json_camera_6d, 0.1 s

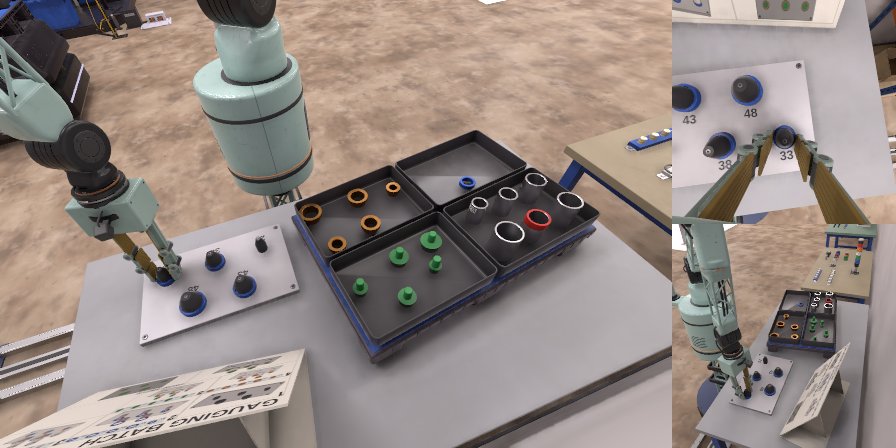R -419 111 761, 8 72 69, -99 10 1, 43. Base. Camera 666, -7 -64 -77
{"arm": {"position": [-0.419, 0.111, 0.761], "rotation": [0.064, 0.689, -0.722, -0.995, 0.103, 0.011], "gripper": 0.043}, "base": [0.000, 0.000, 0.000]}

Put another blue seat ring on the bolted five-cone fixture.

{"arm": {"position": [-0.419, 0.112, 0.762], "rotation": [0.063, 0.690, -0.721, -0.995, 0.102, 0.011], "gripper": 0.056}, "base": [0.000, 0.000, 0.000]}
